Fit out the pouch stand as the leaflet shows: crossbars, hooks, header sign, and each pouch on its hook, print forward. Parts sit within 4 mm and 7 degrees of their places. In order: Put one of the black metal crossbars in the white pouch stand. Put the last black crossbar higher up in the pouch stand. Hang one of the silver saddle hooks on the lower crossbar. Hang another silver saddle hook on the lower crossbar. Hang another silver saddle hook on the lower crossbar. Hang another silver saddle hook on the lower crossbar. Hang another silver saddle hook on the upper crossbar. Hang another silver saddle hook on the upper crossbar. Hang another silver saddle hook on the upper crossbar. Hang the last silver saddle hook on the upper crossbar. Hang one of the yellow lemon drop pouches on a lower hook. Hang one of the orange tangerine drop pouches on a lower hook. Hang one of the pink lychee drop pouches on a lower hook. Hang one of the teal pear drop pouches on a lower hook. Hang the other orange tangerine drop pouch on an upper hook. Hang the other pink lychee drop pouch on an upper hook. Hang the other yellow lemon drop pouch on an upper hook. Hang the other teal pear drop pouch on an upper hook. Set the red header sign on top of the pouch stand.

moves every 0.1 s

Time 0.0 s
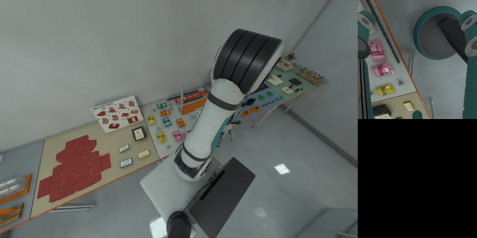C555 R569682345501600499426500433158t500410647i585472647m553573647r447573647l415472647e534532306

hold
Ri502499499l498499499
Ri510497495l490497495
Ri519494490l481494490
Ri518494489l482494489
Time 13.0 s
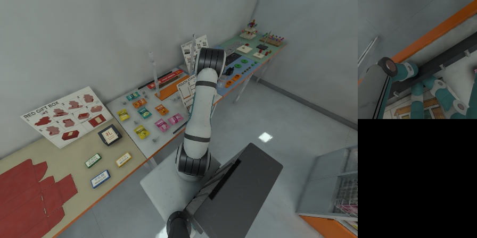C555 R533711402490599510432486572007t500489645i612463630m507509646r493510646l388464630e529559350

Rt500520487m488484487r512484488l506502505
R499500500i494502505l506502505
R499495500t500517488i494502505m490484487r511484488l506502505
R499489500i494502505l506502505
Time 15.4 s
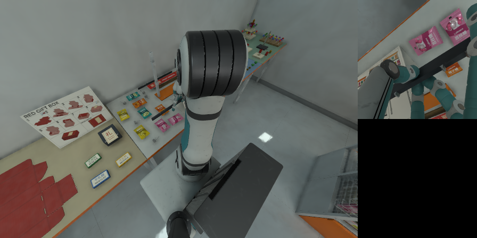C555 R506640386499600502434498575004t500491644i594470643m506509646r494509646l400467640e514528296

B501498500
B506494500
B512487500
Ri498500501 B519480501
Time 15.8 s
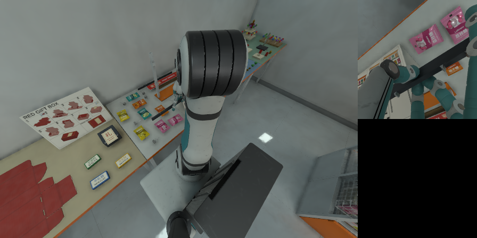C555 R506640387499600502434498575004t500491644i592470644m506509646r494509646l400467640e514528298

B524473501
B530467501
B535462501
B539457501
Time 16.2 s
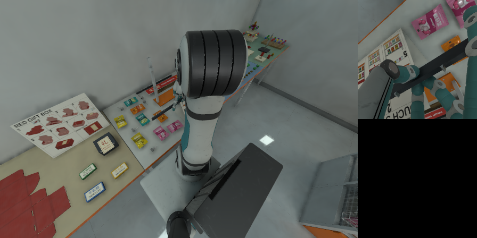C555 R506640386498600502434498575004t500491644i590470645m506509646r494509646l400467640e514528297

Rt501518487m492484489 B542454501
B544451501
B546449501
B547448501
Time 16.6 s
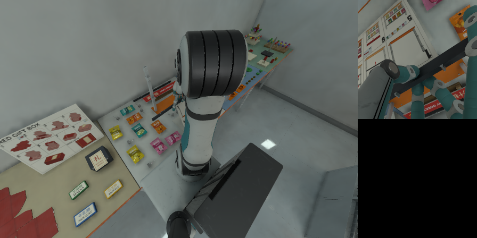C555 R506640386499600502434498575005t500491644i590470645m507509646r494509646l400467640e514528297

B547448501
B546449502
B544451502
B542455501
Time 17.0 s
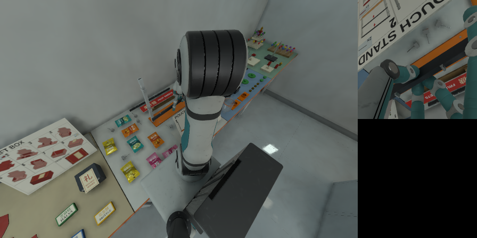C555 R506640386499600502434498575005t500491644i590470645m507509646r494509646l400467640e514528296

B538459501
B534463501
B529468501
B523474500
